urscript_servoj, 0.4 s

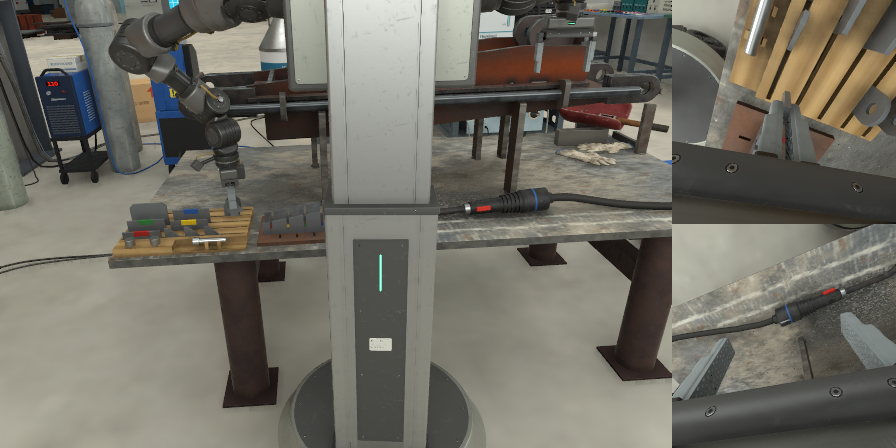R joints 141 72 -136 130 -84 13 143, 355 -462 464, 0 0 -100, 0 100 0, 110. L joints 56 64 -112 108 -42 -28 53, 298 423 113, 0 0 -100, 95 31 0, 5. Torso joints 788. Base. Camera -1046 3 678, 90 8 -42, 8 -100 -4
servoj([2.4540, 1.2578, -2.3660, 2.2715, -1.4616, 0.2233, 2.4942]) # right
rq_move(0) # right
servoj([0.9786, 1.1144, -1.9508, 1.8917, -0.7268, -0.4972, 0.9190]) # left
rq_move(243) # left
set_torso([0.788])
set_base([0.000, 0.000, 0.0000])

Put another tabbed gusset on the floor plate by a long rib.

servoj([2.4546, 1.2581, -2.3659, 2.2702, -1.4623, 0.2247, 2.4927]) # right
servoj([0.9908, 0.9997, -1.8672, 1.8488, -0.8587, -0.4924, 1.4666]) # left
rq_move(255) # left
set_base([0.000, 0.000, 0.0005])
